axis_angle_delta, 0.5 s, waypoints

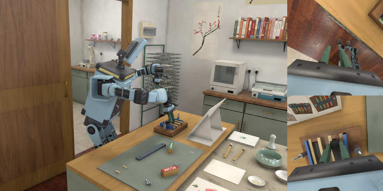R 545 -76 104, 32 3 -95, -31 -94 -13, 27. L 341 307 241, 0 0 -100, 1 -100 0, 30. Base. Camera 717 -1746 742, -23 94 -26, 97 25 4

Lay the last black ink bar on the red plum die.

right position: 0.1 0.3 -2.1; rotation: -0.90 0.31 -0.32 7.1; gripper: 2.4
base: 0.0 0.0 0.0
